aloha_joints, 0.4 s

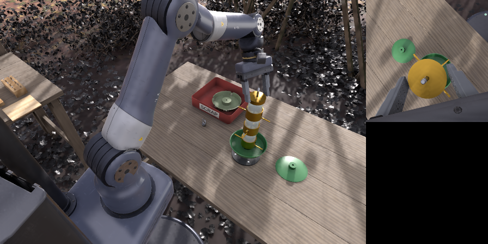R joints 21 43 67 -24 81 -63, 495 -261 328, -29 -31 -91, -75 66 1, 64. Torso joints 552. Base. Camera -187 -341 881, 61 34 -71, 43 -90 -6
[0.366, 0.753, 1.165, -0.413, 1.406, -1.107, 0.58, 0.552, 0.000, 0.000, 0.000]

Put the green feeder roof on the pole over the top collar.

[0.369, 0.743, 1.163, -0.407, 1.410, -1.115, 0.73, 0.552, 0.000, 0.000, 0.000]
